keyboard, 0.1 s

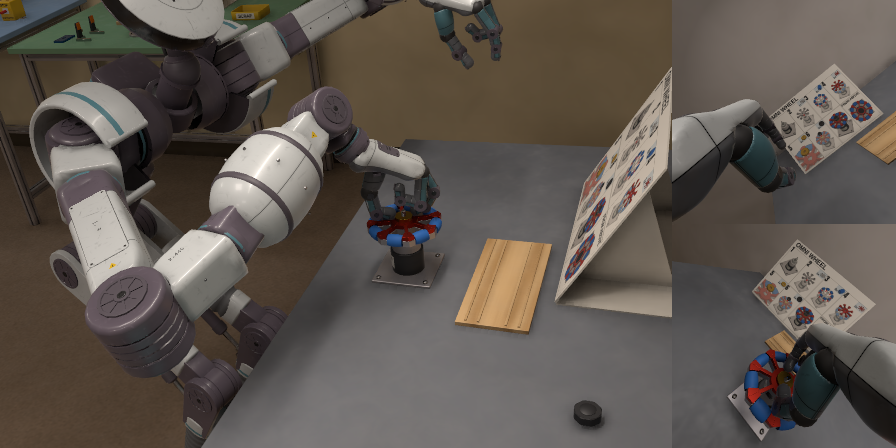R 33 703 1197, 3 100 0, 100 -3 1, 13, tips 24 34 134, 26 79 135, 9 56 78. L 215 513 1456, 31 94 -11, -82 32 48, 22, tips 21 -29 153, 22 -87 155, 9 -55 92. Camera 815, -6 50 86, 99 13 0

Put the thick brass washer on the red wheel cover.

R> s1 x4 thumb -1 -8 2 index -2 8 4
